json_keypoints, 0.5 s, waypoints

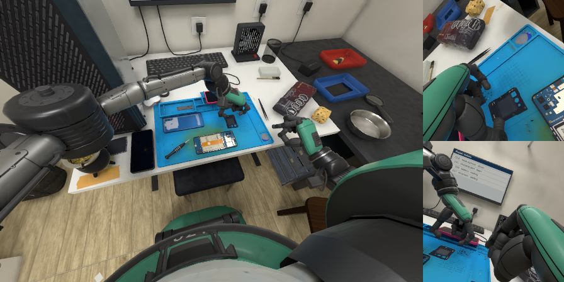R 364 -315 102, 75 33 -57, 63 -8 77, 0, tips 21 44 81, 18 47 124, 6 44 74, -10 40 66, -22 39 59. L 494 -216 31, 0 1 -100, 5 100 2, 33, tips 16 -14 109, 15 -80 110, 6 -43 74, -10 -40 66, -21 -39 60. Camera 147 -19 475, 49 -16 -86, -25 -97 4
{"right": {"points": [274.0, -354.8, 170.5, 357.4, -313.9, 93.9, 370.0, -315.5, 109.3], "thumb": [21.4, 43.8, 80.6], "index": [17.7, 46.6, 124.2], "middle": [6.0, 43.6, 74.4], "ring": [-9.7, 39.8, 66.4], "little": [-22.4, 38.8, 59.5]}, "left": {"points": [493.5, -217.6, 151.3, 495.0, -189.3, 31.7, 492.6, -242.2, 30.9], "thumb": [15.7, -13.8, 109.4], "index": [15.4, -80.2, 110.0], "middle": [6.2, -43.4, 74.0], "ring": [-9.9, -40.3, 65.6], "little": [-21.1, -38.9, 59.6]}}

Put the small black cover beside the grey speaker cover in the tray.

{"right": {"points": [273.8, -354.8, 170.6, 357.2, -313.8, 93.9, 369.8, -315.4, 109.4], "thumb": [21.5, 44.9, 80.6], "index": [17.6, 46.9, 124.2], "middle": [6.0, 43.6, 74.3], "ring": [-9.7, 39.7, 66.3], "little": [-22.1, 38.3, 60.0]}, "left": {"points": [492.4, -213.5, 117.4, 494.1, -185.4, -2.2, 491.2, -238.1, -3.0], "thumb": [15.6, -13.7, 109.4], "index": [15.4, -79.9, 110.3], "middle": [6.2, -43.5, 73.8], "ring": [-10.0, -41.0, 64.8], "little": [-20.8, -38.8, 59.5]}}
